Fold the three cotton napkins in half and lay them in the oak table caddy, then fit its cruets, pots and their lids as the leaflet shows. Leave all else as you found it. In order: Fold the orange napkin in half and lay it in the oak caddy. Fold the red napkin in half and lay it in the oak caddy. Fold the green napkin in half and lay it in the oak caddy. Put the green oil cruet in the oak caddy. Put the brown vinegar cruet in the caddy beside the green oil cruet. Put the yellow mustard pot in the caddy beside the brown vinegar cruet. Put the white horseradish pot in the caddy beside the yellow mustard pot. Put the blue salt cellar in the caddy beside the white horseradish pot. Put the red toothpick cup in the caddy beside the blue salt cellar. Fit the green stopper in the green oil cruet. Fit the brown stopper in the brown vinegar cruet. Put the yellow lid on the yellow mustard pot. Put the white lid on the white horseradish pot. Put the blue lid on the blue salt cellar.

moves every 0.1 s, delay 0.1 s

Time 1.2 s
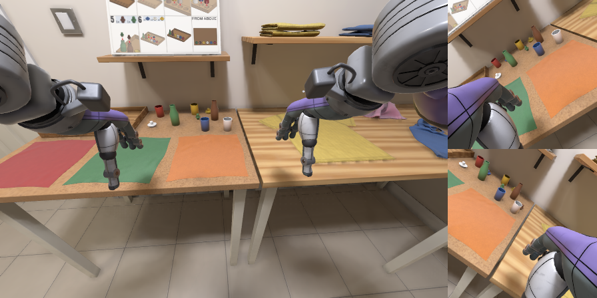C536 R536549316500600500492500600096t515488623i521606624m504606625r487607622e608526274 L451552312500600500508500400096t515512623i521394624m504394625r487393622e387528260 E494536

hold
E507490
E524464
E546431
E563406
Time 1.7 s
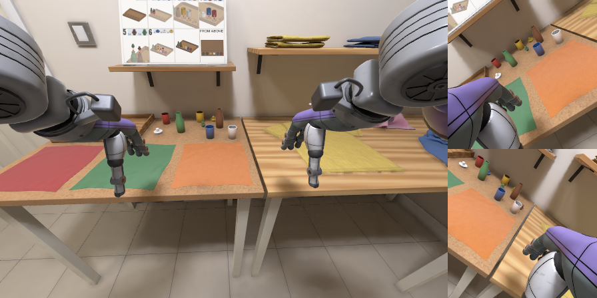C534 R539550315500600500495500600096t515488623i521606624m504606625r487607622e609527270 L453553313500600500505500400096t515512623i521394624m504394625r487393622e388529263 E497532

E569397
E559411
E539442
hold
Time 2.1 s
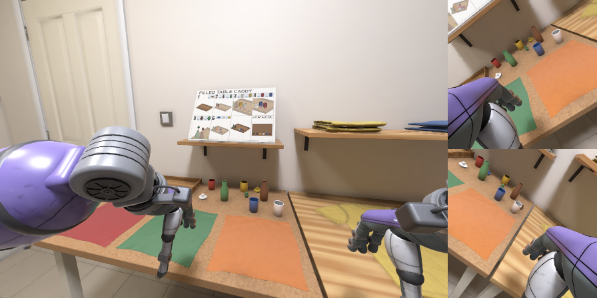C511 R560560301500600500519500598096t515488623i521606624m504606625r487607622e618537241 L477563320500600500481500402096t515512623i521394624m504394625r487393622e401540287 E513509

hold
hold
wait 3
E499501
E496516
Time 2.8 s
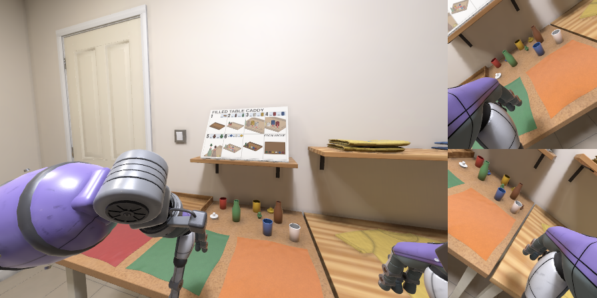C505 R566563297500600500526500597096t515488623i521606624m504606625r487607622e619539232 L485565322500600500474500403096t515512623i521394624m504394625r487393622e406542295 E515505

E490543
E482577
E474609
E469633
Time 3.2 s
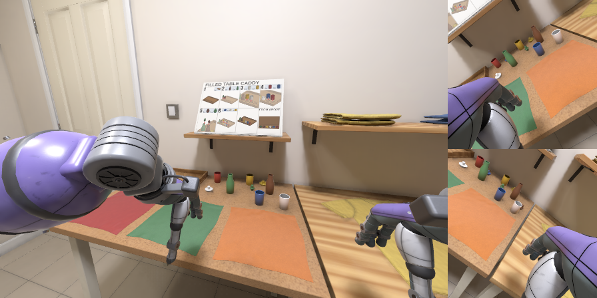C513 R563560298500600500522500597096t515488623i521606624m504606625r487607622e618536236 L480562321500600500478500403096t515512623i521394624m504394625r487393622e403539291 E512516

E466644
E466644
E469629
E476603
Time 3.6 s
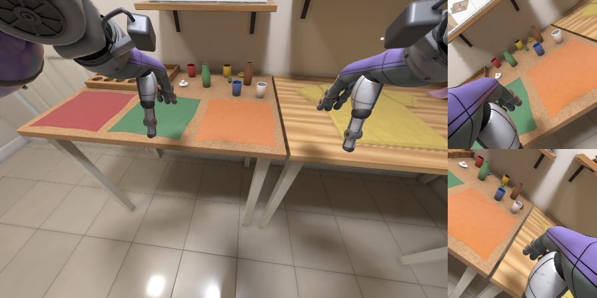C547 R551542313500600500509500600096t515488623i521606624m504606625r487607622e614518258 L466545324500600500491500400096t515512623i521394624m504394625r487393622e394521284 E504551

E484569
hold
hold
hold
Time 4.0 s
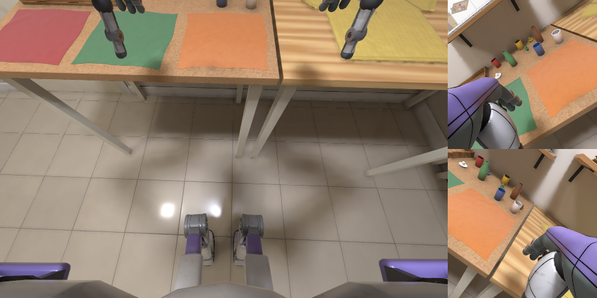C568 R545540319500600500500500600096t515488623i521606624m504606625r487607622e613516271 L460542323500600500500500400096t515512623i521394624m504394625r487393622e391519276 E500568

hold
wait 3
E503489
E511464
E520433
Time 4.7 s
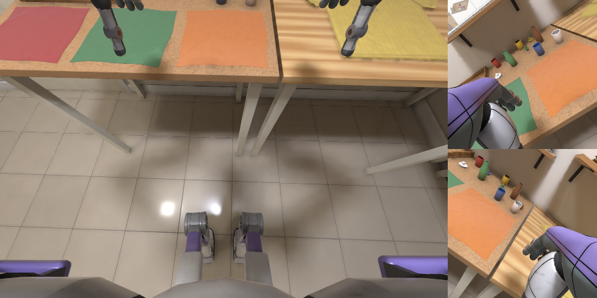C568 R545539319500600500500500600096t515488623i521606624m504606625r487607622e613516271 L460542323500600500500500400096t515512623i521394624m504394625r487393622e391519276 E500568

E527411
E527409
E521429
hold
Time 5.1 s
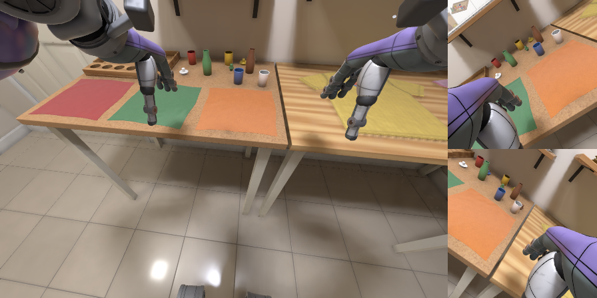C551 R551541313500600500510500600096t515488623i521606624m504606625r487607622e614518258 L467544325500600500490500400096t515512623i521394624m504394625r487393622e394520285 E506548

hold
hold
hold
hold
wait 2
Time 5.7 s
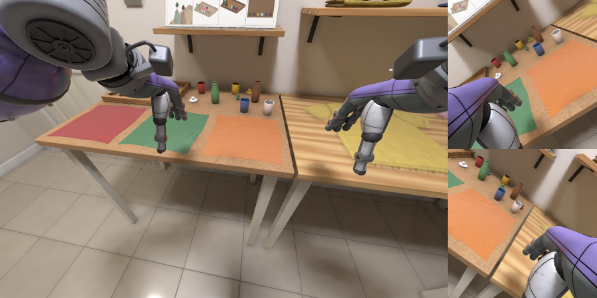C542 R556547305500600500514500599096t515488623i521606624m504606625r487607622e616523247 L472550320500600500486500401096t515512623i521394624m504394625r487393622e398526283 E508542

B503500500
B513500500
B528500500
B542500500
B553500500
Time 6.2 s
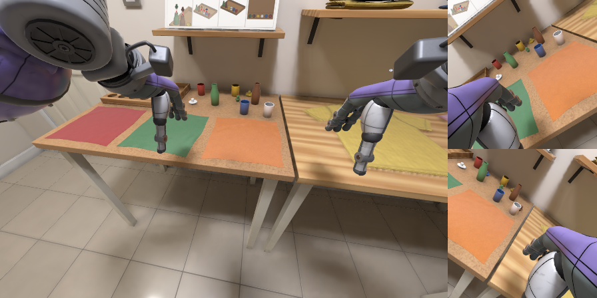C542 R557547306500600501515499599096t515488623i521606624m504606625r487607622e617524249 L473550322500600501485501401096t515512623i521394624m504394625r487393622e399527287 E508542

B558500500
B560500500
B560500500
B555500500
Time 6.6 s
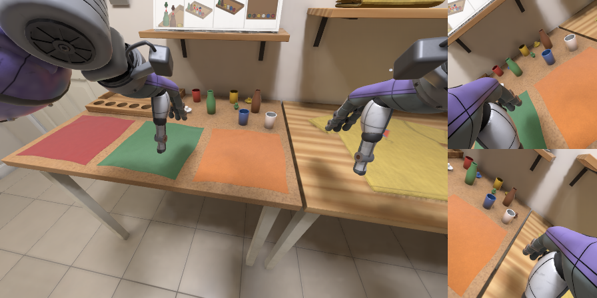C542 R558548307500600500514500599096t515488623i521606624m504606625r487607622e618524250 L474550323500600500486500401096t515512623i521394624m504394625r487393622e400527286 E508542

B544500500
B532500500
B518500500
hold
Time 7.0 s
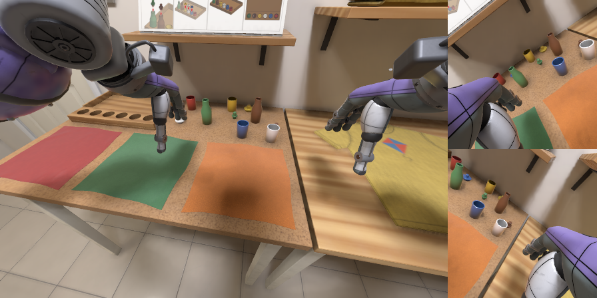C542 R553549311500600500514500599096t515488623i521606624m504606625r487607622e614525253 L469552325500600500486500401096t515512623i521394624m504394625r487393622e395528288 E508542

hold
hold
hold
hold
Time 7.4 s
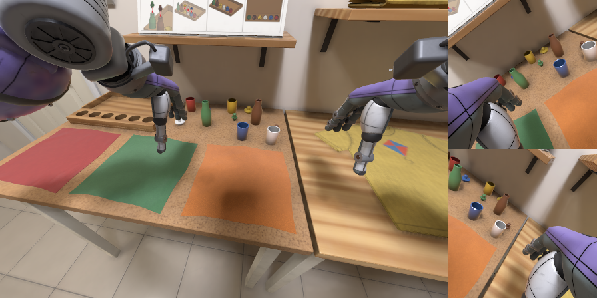C542 R553549309500600500514500599096t515488623i521606624m504606625r487607622e613526253 L469551324500600500486500401096t515512623i521394624m504394625r487393622e395528288 E508542

hold
hold
R499501500 L501501500r500501500
R498503501t500502501i500498501m500498500r500498500 L501503500t500498501i500502501m500502500r500502500
